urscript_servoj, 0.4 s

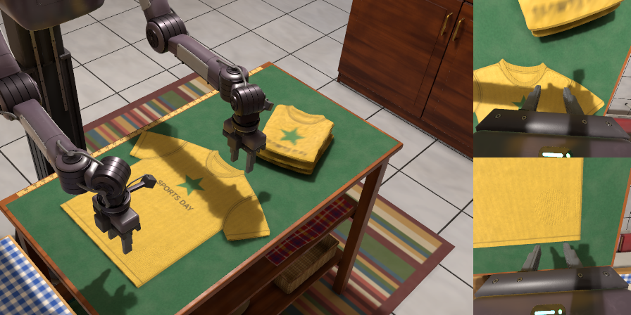R joints 38 2 5 55 -41 -93 -55, 619 -219 84, 0 0 -100, 100 0 0, 45. L joints 34 -3 -2 60 -15 -94 -71, 617 171 85, 0 0 -100, 100 1 0, 45. Torso joints 827. Base. Camera 1338 -623 1121, -49 53 -69, 69 72 6
servoj([0.6568, 0.0319, 0.0923, 0.9512, -0.7096, -1.6163, -0.9589]) # right
rq_move(151) # right
servoj([0.5990, -0.0462, -0.0354, 1.0402, -0.2691, -1.6391, -1.2399]) # left
rq_move(151) # left
set_torso([0.827])
set_base([0.000, 0.000, 0.0000])

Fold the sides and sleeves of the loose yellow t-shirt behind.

servoj([0.6581, 0.0203, 0.1166, 0.9776, -0.7369, -1.6519, -0.9458]) # right
servoj([0.6003, -0.0502, -0.0291, 1.0651, -0.2715, -1.6653, -1.2408]) # left
set_torso([0.785])
set_base([0.000, 0.000, 0.0004])
